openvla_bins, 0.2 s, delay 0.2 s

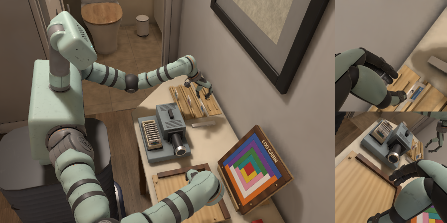R 77 261 936, -5 70 71, -9 -71 70, 68, tips 13 -1 104, 18 80 105, 4 79 105. L 171 -73 1349, -5 71 70, -100 1 -8, 23, tips 12 -21 104, 17 -57 106, 4 -57 106. Base. Camera 1013, 5 -71 -71

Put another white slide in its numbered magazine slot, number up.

128 128 128 128 128 128 217 128 128 128 128 128 128 128 128 128 128 136 136 128 121 121 74 128 128 128 128 128 128 128 128 128 128 128 128
